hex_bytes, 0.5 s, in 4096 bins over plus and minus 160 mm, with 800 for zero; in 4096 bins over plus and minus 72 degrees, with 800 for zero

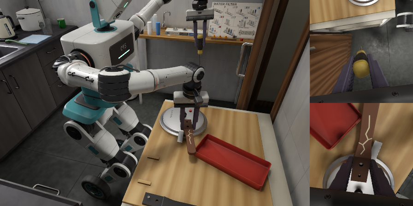R 125 606 654, 0 100 0, -100 0 1, 39. L 224 392 1044, 8 99 -12, -96 11 26, 29. Base. Camera 686, -2 59 81, 100 3 0

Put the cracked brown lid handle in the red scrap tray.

AD85327F88098014B9C59800800800800800800FF7800800800
